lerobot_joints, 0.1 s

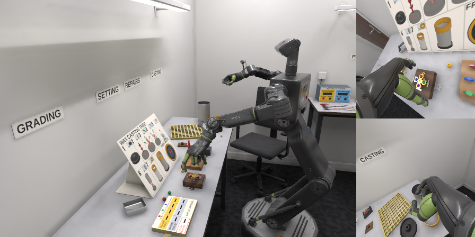R joints 79 56 -64 125 52 -60 114, 508 -96 320, 28 77 -57, 94 -35 -1, 8, tips 18 30 106, 18 64 107, 6 43 74, -10 40 66, -21 39 59. L joints 79 115 -98 97 59 -50 62, 236 713 88, -2 -1 -100, -44 -90 1, 96, tips 15 12 123, 24 -106 124, 6 -106 126, -10 -40 66, -22 -39 60. Torso joints 451. Base. Camera -376 1607 697, 59 -74 -32, -79 -61 -3
{"right_j1.pos": 78.9, "right_j2.pos": 55.8, "right_j3.pos": -63.8, "right_j4.pos": 125.1, "right_j5.pos": 52.1, "right_j6.pos": -60.2, "right_j7.pos": 114.1, "right_grip.pos": 8, "right_thumb_x.pos": 17.8, "right_thumb_y.pos": 30.3, "right_thumb_z.pos": 106.3, "right_index_x.pos": 17.9, "right_index_y.pos": 63.7, "right_index_z.pos": 107.5, "right_middle_x.pos": 5.9, "right_middle_y.pos": 43.1, "right_middle_z.pos": 73.7, "right_ring_x.pos": -9.8, "right_ring_y.pos": 40.4, "right_ring_z.pos": 66.1, "right_little_x.pos": -21.3, "right_little_y.pos": 39.4, "right_little_z.pos": 59.3, "left_j1.pos": 78.8, "left_j2.pos": 115.1, "left_j3.pos": -98.3, "left_j4.pos": 96.6, "left_j5.pos": 58.7, "left_j6.pos": -49.5, "left_j7.pos": 62.0, "left_grip.pos": 100, "left_thumb_x.pos": 15.5, "left_thumb_y.pos": 12.3, "left_thumb_z.pos": 122.8, "left_index_x.pos": 23.9, "left_index_y.pos": -106.0, "left_index_z.pos": 124.1, "left_middle_x.pos": 5.9, "left_middle_y.pos": -106.1, "left_middle_z.pos": 125.6, "left_ring_x.pos": -9.6, "left_ring_y.pos": -40.1, "left_ring_z.pos": 66.1, "left_little_x.pos": -21.7, "left_little_y.pos": -39.1, "left_little_z.pos": 59.9, "t1.pos": 451.5, "forward.pos": 0.0, "left.pos": 0.0, "turn_left.pos": 0.0}

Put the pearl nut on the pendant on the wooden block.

{"right_j1.pos": 79.0, "right_j2.pos": 55.8, "right_j3.pos": -63.8, "right_j4.pos": 125.1, "right_j5.pos": 52.2, "right_j6.pos": -60.3, "right_j7.pos": 114.1, "right_grip.pos": 8, "right_thumb_x.pos": 17.7, "right_thumb_y.pos": 30.3, "right_thumb_z.pos": 106.3, "right_index_x.pos": 17.8, "right_index_y.pos": 63.4, "right_index_z.pos": 107.4, "right_middle_x.pos": 5.8, "right_middle_y.pos": 43.3, "right_middle_z.pos": 74.0, "right_ring_x.pos": -9.8, "right_ring_y.pos": 40.5, "right_ring_z.pos": 66.2, "right_little_x.pos": -21.1, "right_little_y.pos": 39.3, "right_little_z.pos": 59.3, "left_j1.pos": 79.2, "left_j2.pos": 115.6, "left_j3.pos": -97.2, "left_j4.pos": 97.1, "left_j5.pos": 59.2, "left_j6.pos": -50.8, "left_j7.pos": 61.1, "left_grip.pos": 100, "left_thumb_x.pos": 15.5, "left_thumb_y.pos": 3.9, "left_thumb_z.pos": 123.8, "left_index_x.pos": 24.0, "left_index_y.pos": -98.6, "left_index_z.pos": 125.4, "left_middle_x.pos": 5.9, "left_middle_y.pos": -100.1, "left_middle_z.pos": 125.7, "left_ring_x.pos": -9.7, "left_ring_y.pos": -40.1, "left_ring_z.pos": 66.2, "left_little_x.pos": -21.6, "left_little_y.pos": -39.1, "left_little_z.pos": 60.0, "t1.pos": 451.1, "forward.pos": -0.1, "left.pos": 0.0, "turn_left.pos": 0.0}
